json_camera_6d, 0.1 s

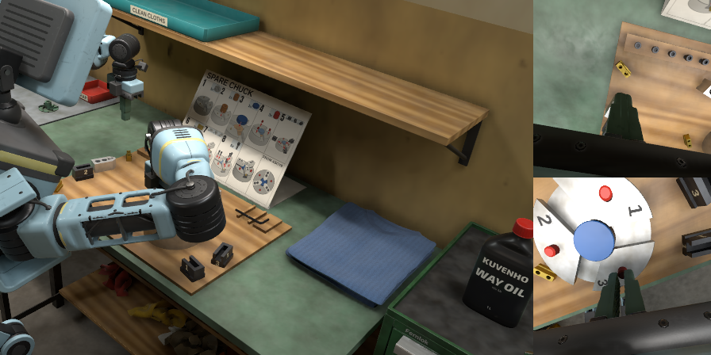R -252 84 1378, -12 86 49, 63 45 -64, 8. L -422 -185 1687, -11 86 50, 77 39 -50, 0. Base. Camera 893, 11 -86 -50
{"right": {"position": [-0.252, 0.084, 1.378], "rotation": [0.769, -0.236, 0.594, 0.629, 0.447, -0.636], "gripper": 0.008}, "left": {"position": [-0.422, -0.185, 1.687], "rotation": [0.631, -0.329, 0.703, 0.768, 0.394, -0.505], "gripper": 0.000}, "base": [0.000, 0.000, 0.000]}

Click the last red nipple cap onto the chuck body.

{"right": {"position": [-0.252, 0.084, 1.378], "rotation": [0.770, -0.240, 0.591, 0.628, 0.447, -0.637], "gripper": 0.000}, "left": {"position": [-0.422, -0.185, 1.687], "rotation": [0.631, -0.329, 0.703, 0.768, 0.394, -0.505], "gripper": 0.000}, "base": [0.000, 0.000, 0.000]}
